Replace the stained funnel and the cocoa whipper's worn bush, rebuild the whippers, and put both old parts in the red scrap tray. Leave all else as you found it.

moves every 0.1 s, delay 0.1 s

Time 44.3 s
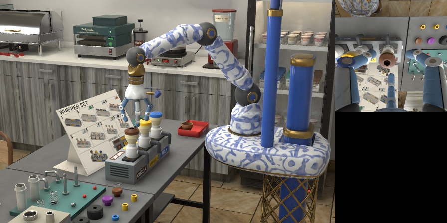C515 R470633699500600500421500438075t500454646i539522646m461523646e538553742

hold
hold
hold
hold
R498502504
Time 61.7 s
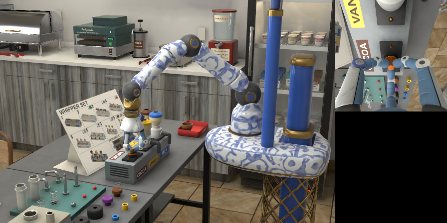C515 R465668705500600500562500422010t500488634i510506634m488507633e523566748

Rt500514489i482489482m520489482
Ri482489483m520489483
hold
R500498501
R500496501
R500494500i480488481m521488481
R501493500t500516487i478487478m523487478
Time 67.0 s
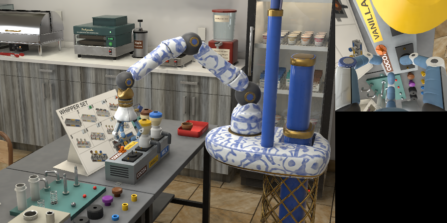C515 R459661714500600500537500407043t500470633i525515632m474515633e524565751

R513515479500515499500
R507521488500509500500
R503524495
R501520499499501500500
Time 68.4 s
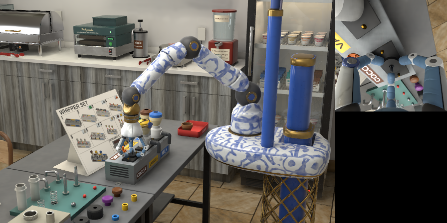C515 R465673705500600500515500401036t500475633i523513633m477513633e522568745

Rt500510494i485492490m515491490
Rt500514491i480489486m520489486
Rt500513493i482489488m518490488
Rt500512493i483490489m517490489
R500497500t500511494i484490490m516491490
R500492500t500510494i485491490m515491490
R500486500t500509494i486491491m514492491
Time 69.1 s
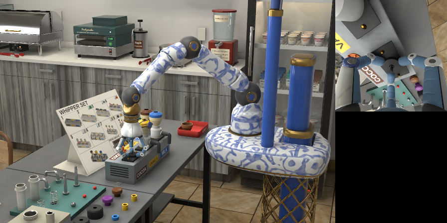C515 R465673705500600500515500401034t500476632i523513632m478513632e522568745

R500480500i487492492m513493492
R499477500t500508495
R496476501i487493493m512493493
R488481501i488493493
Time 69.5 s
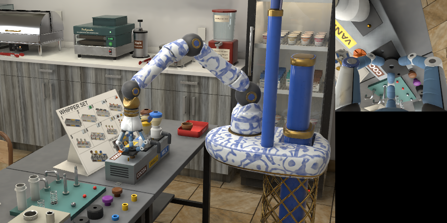C515 R464666705500600500515500401035t500476632i523513632m478513632e525565745

R477491500
R468504499m512494493
R465515500
R472522501t500509495i486492492m513493492
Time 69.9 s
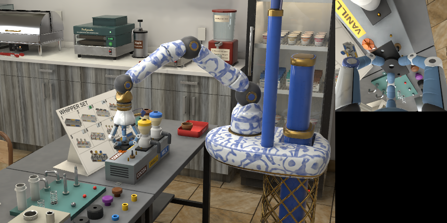C515 R456662705501600500515500401035t500475632i523513632m478513632e521570744

R483525501t500510494i485491491m515492491
R492523500t500512493i483490489m517491489
R498516500
R500509500t500510494i485491491m514492491
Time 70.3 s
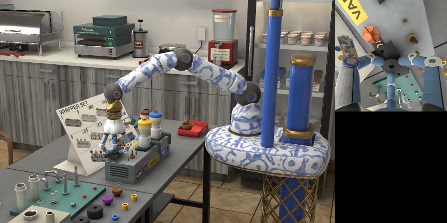C515 R448671705501600500515500401034t500476632i523513632m478513632e514580742

Rt500507496i488493494m511494494
hold
Ri488493493
hold
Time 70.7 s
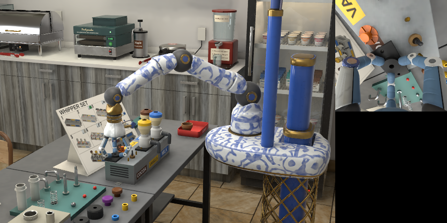C515 R448674705500600500515500401035t500475632i523513632m478513632e514581742

hold
Rt500504498i494496497m506497497
R500499500t500501500i499500500m501500500
R500498500t500499500i501500500m499500500
R500497500t500498500i501501500m498501500
R501492500t500497500i502501500m498501500
R502486500t500497500i502502500m498502500
R511478500t500496500i502502500m497502500
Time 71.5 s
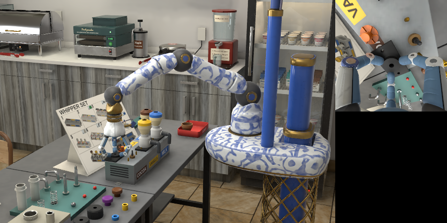C515 R448672705500600500515500401038t500473632i524513632m476513632e514580742

R521474500
R532478500i501501500
R537489500
R530505501
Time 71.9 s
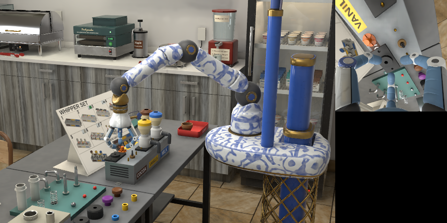C515 R456663705500600499515500401045t500470632i526515632m474515632e521570744

R519518500
R508526500
R503529500
R501523500
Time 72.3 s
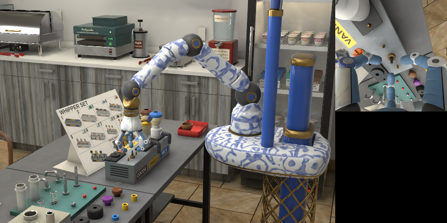C515 R464669705500600500515500401045t500469632i527516632m473515632e524566745

R500515500
R500506500
hold
hold
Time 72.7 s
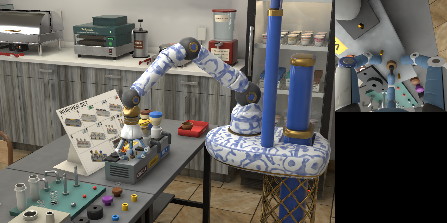C515 R465675705500600500515500401045t500469632i526515632m474515632e522569744

Ri501500501
Rt500499501
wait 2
Rt500503500i496498500m504498500
hold
R500501500t500503500i496498500m504498500
Rt500505500i496498500m504497500
Ri496498500m504497500
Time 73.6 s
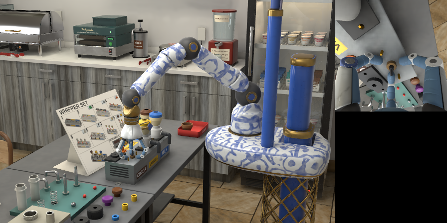C515 R465675705500600500515500401038t500472632i523514632m477514632e522569744

Rt500504500i496498500m504498500
Rt500503500i496498500m504498500
Rt500503500i497498500m504498500
Rt500503501i497497501m504498501
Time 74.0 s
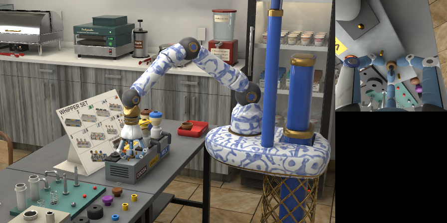C515 R465676705500600500515500401028t500477632i518511632m482511632e522569744

Rt500503501i497498501m504498501
Rt500504500i496498500m504498500
Rt500504500i498499500m505497500
Rt500504500i501500500m500500499
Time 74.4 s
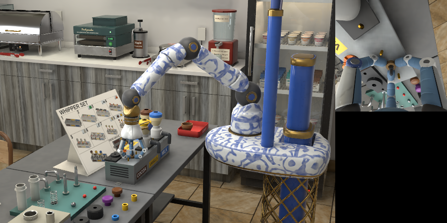C515 R465675705500600500515500401020t500481633i515509633m486508633e522569744

Rt500500499i498499499m502499499
Rt500502498i495497497m504497497
Ri494497497m505496497
Rm505497497
hold
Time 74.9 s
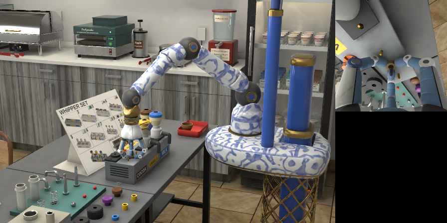C515 R465676705500600500515500401017t500483632i515508632m487508632e522569744

R500497501
R500492501
R500485501
R500479501
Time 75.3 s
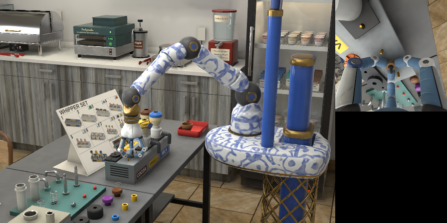C515 R465673705500600500515500401017t500483632i514509632m487508632e522568744

R500473501500499500500
R501468501500497500500
R501461502501495500500
R503453504501493500500
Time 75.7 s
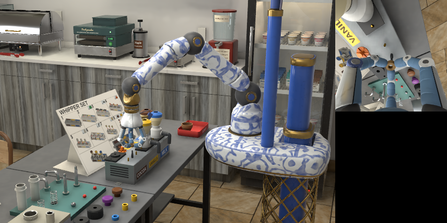C515 R465662705500600500518500402017t500482632i514508632m487508632e526564746

R505447510500492500500
R509447516500492499500
R513453525500491499500
R518463534500491499500
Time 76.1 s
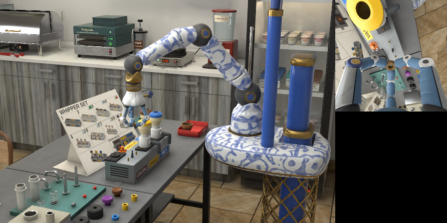C515 R467640710500600500529500404017t500482632i514508632m487508632e534556750

R523477543501491499500
R526491548501492499500
R526502549501492499500
R526508551500492499500
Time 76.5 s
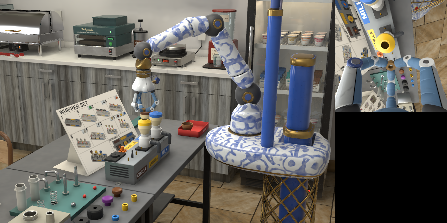C515 R476632728500600500540500409017t500482632i514508632m487508632e547546758

R527511551500491499500
R526512549501491500500
R526512549501492500500
R526511550501492499500
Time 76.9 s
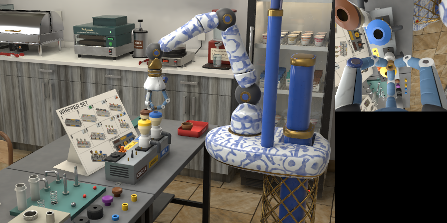C515 R487637749499600500552500415017t500482632i514508632m487508632e560541763

R526510550501492499500
R526511550501492499500
R526511549501492499500
R526511549501491499500
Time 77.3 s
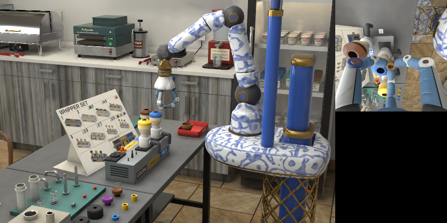C515 R499642773500600499563500422017t500482632i514508632m487508632e570538764

R526511550501491500500
R526511550501492500500
R526511550501492499500
R526510549501492499500
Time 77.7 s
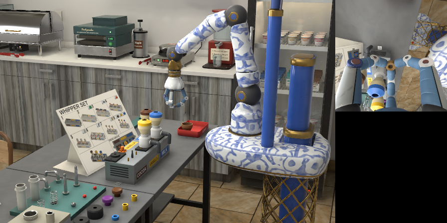C515 R509646791500600499571500429017t500482632i514508632m487508632e572538766

R523509543501492500500
R517507532501494500500
R513506525501496499500e505502518
R511505522501496499500e511503524
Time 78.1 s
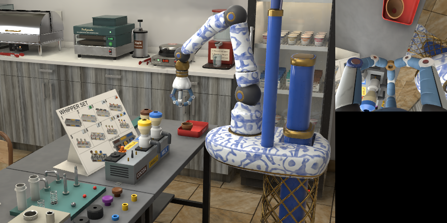C515 R517650807500600499578500437017t500482632i514508632m487508632e572539771

R513505525501496500500e516505528
R518507533501495500500e522509538
R523510543501493500500e530514548
R526514549500492500500e535521554
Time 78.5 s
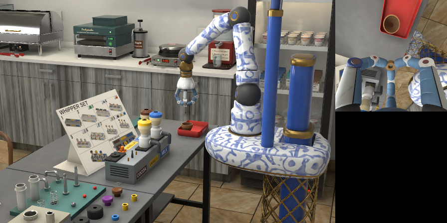C515 R523652819501600500582500443017t500482632i514508632m487508632e578541784

R525519547500492500500e536528554
R523527544501492500500e533534552
R520535538501492500500e528538548
R516542529501493500500e523542544
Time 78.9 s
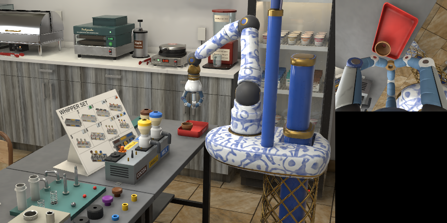C515 R533662839500600500588500453017t500482632i514508632m487508632e593552807

R511545520501493500500e516541537
R506541511501494500500
R503533505501495500500
R501523501501497499500
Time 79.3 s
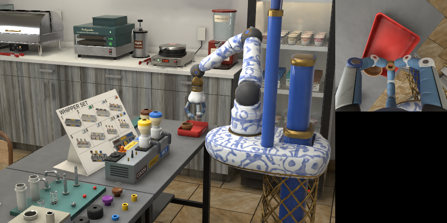C515 R537679846500600500592500462017t500482632i514508632m487508632e600568822

R501514500
R501507500500499500500
hold
hold
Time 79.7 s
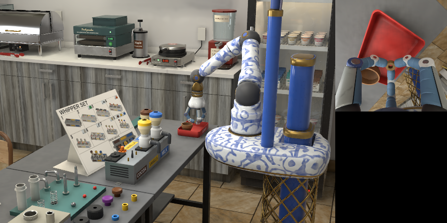C515 R537684846500600500593500464017t500482632i514508632m487508632e598572825

hold
hold
R498503498
R497507496
R498512497
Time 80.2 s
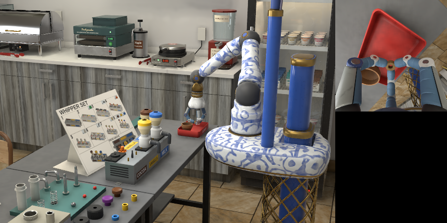C515 R536685846500600500593500464017t500482632i514508632m487508632e598572825

R500516498
R499519499
R499520500
R500515500
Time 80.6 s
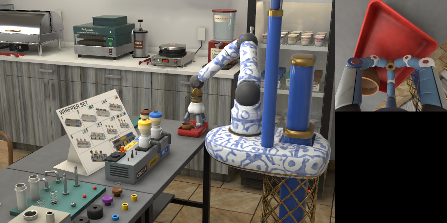C515 R536692845500600500593500464017t500482632i514508632m487508632e596575828

R500510500
hold
hold
Ri496497498m504499499
hold
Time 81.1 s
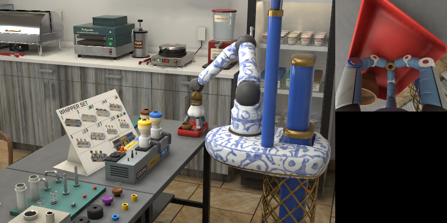C515 R536696845500600500593500464017t500482632i514508632m487508632e594577829

hold
Rt500501499i498499499m502499499
R501501500t500500499i499500500m500499500
R501500500t500499500i501501500m499500500
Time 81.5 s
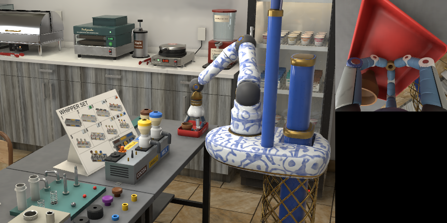C515 R536696845500600500593500464017t500482632i514508632m487508632e594577829

R501499500t500498500m498501500
R500495500t500498500i502502500m498502500
R500489500t500497500i502502500m498502500
R500479500t500495500i506503500m494504500e508490493
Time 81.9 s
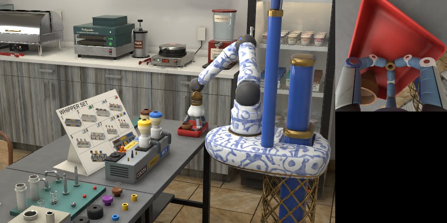C515 R536695845500600500593500464021t500480632i516509632m485508632e595577829

R500471500e510486490
R500469499m495503501
R500473499t500499501
R500481500
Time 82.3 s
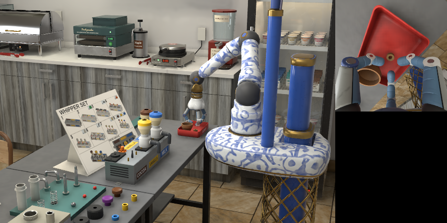C515 R536684845500600500593500464032t500475632i521512632m480512632e598571825

R500488500
R500495500
hold
hold
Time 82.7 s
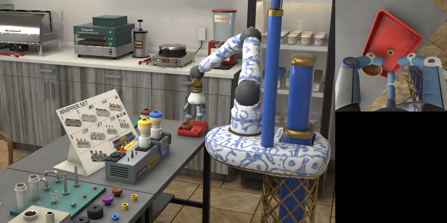C515 R536679845500600500593500464034t500475633i522512632m478513633e599568823

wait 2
B500499500
B500495500
B499489500
B499483500
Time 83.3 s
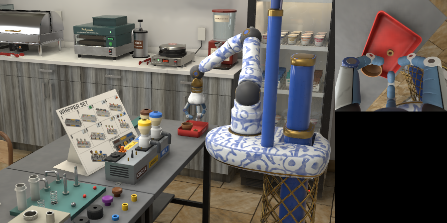C515 R537679846500600500593500464034t500475633i522512632m478513633e599568823

B499478500
B499472500
B498467500
B498462500
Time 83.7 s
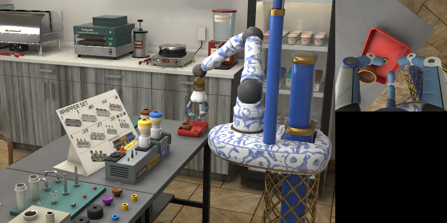C515 R541679855500600500593500464034t500475633i522512632m478513633e603568832

B498458499
B498454499
B498452500
R500499500 B498448500
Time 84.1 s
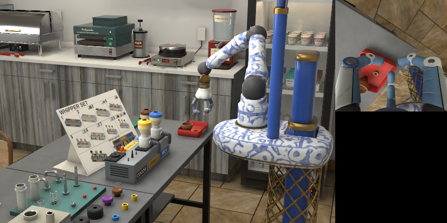C515 R548679872500600500593500464034t500475633i522512632m478513633e610568847

B498446500
B498446499
B497444500
B497446500
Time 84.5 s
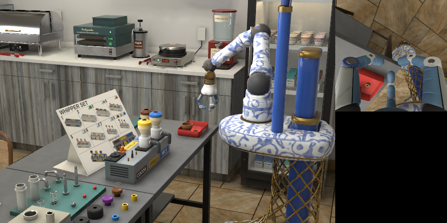C515 R557679893500600500593500464034t500475633i522512632m478513633e619568868

B497446500
B498448499
B498449499
B498453500
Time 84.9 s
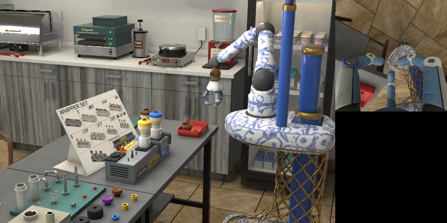C515 R567679914500600500593500464034t500475633i522512632m478513633e629568888

B498457500
B498460500
B498464500
B499470500
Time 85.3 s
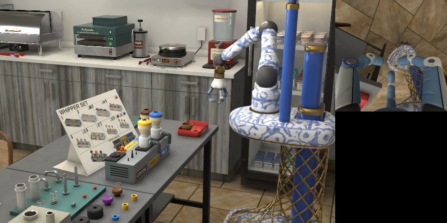C515 R574679930500600500593500464034t500475633i522512632m478513633e636568905

B499475499
B499481499
B499486500
B500492500
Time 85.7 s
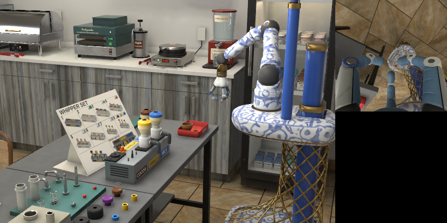C515 R578679939500600500593500464034t500475633i522512632m478513633e641568915

B500496501
B500497506
B500494513
B500489519
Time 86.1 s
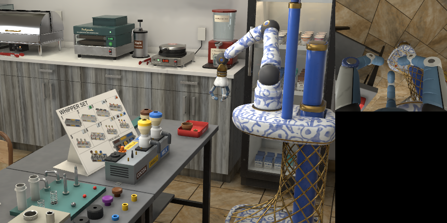C515 R578679940500600500594500465034t500475633i522512632m478513633e641568918

B500485526
B501482533
B501479540
B501475546
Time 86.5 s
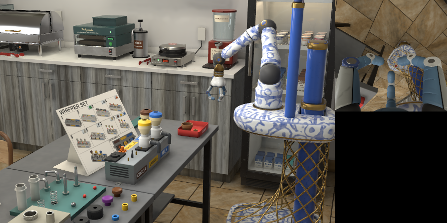C515 R573679941500600500596500472034t500475633i522512632m478513633e638568923

B501471552
B502468558
B502465564
B502463567
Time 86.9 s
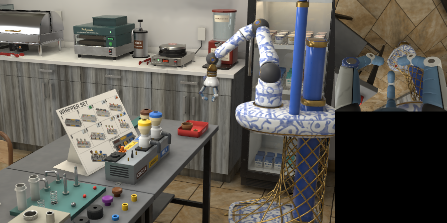C515 R562679940500600500599500488034t500475633i522512632m478513633e630568932

B502459573
B503458576
B504457579
B504456581
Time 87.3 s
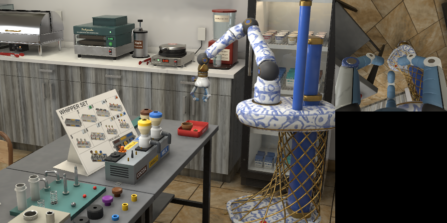C515 R549679937500600500600500509034t500475633i522512632m478513633e617568944

B503454584
B503453586
B504451588
B504451587
